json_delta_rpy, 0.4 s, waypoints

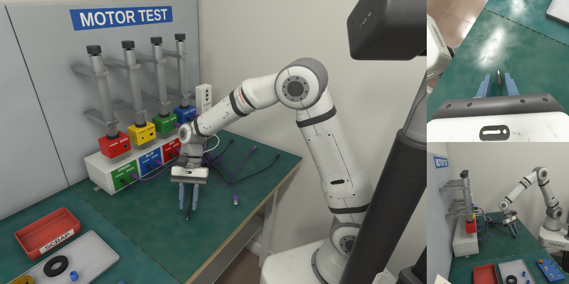R 337 378 44, -45 21 -87, 41 91 0, 30. Base. Camera -269 484 616, 83 -26 -49, -30 -95 0

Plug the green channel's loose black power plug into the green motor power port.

{"arm": {"position": {"x": 2.8, "y": 1.8, "z": -27.4}, "rotation": {"roll": -0.3, "pitch": -0.4, "yaw": 1.4}}, "base": {"forward": 0.2, "left": 0.0, "turn_left": 0.0}}
